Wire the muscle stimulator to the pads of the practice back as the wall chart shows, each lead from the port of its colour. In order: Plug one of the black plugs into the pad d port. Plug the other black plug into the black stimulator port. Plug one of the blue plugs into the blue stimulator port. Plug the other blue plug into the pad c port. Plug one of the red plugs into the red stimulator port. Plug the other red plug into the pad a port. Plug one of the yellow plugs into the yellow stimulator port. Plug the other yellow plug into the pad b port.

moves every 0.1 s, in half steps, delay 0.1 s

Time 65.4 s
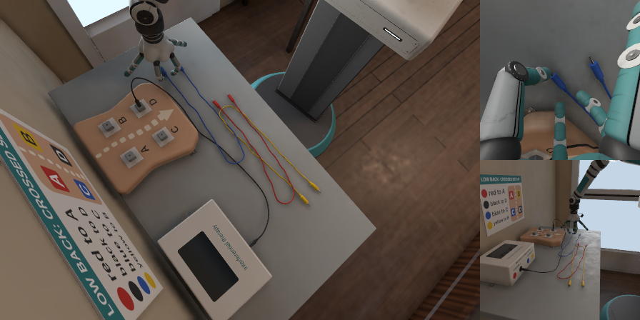C572 R452695389501600499561499421053t500466646i613463629m521528647r480527647l389464631e517556401

R503508500
R503506500
R503502500
hold
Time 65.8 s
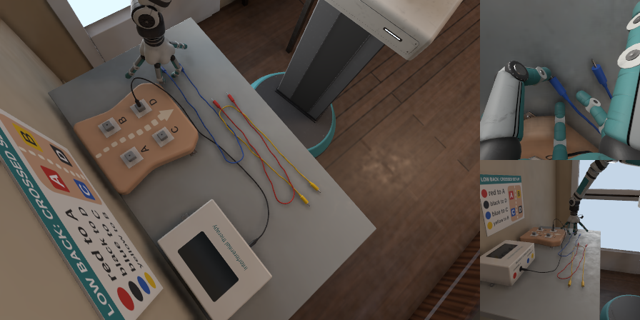C572 R452697389501600499561499421053t500466646i613463629m521528647r480527647l389464631e517557401

hold
Rm496495500r504495500
Rm495494501r505494501
Rm495494501r505494501
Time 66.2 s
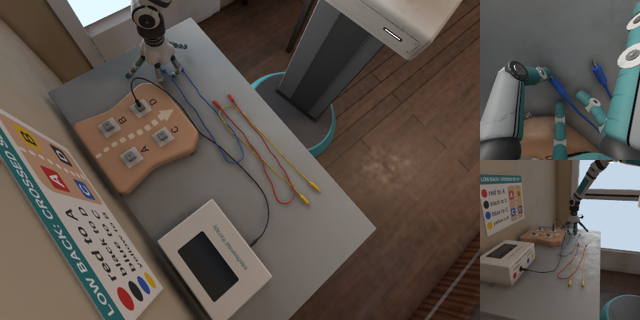C572 R452697389501600499561499421051t500466646i613463629m520528647r481527647l389464631e517557401

Rm495494501r504494501
Rm496493501r504493501
Rm496493500r504493500
Rm496493500r505494500
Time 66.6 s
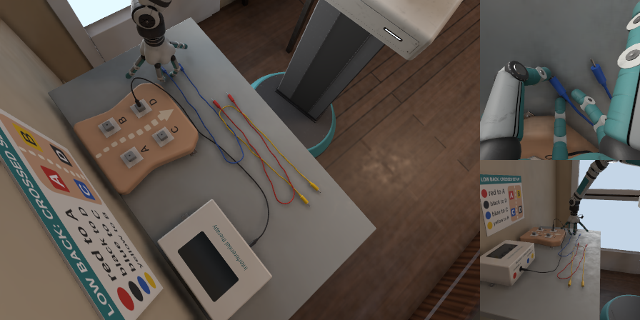C572 R452697389501600499561499421040t500465646i613463629m515521649r486519648l389464631e517557401

Rm496493500r505494500
Rm495494500r505494500
Rm495494499r505494499
Rm494494499r505493498
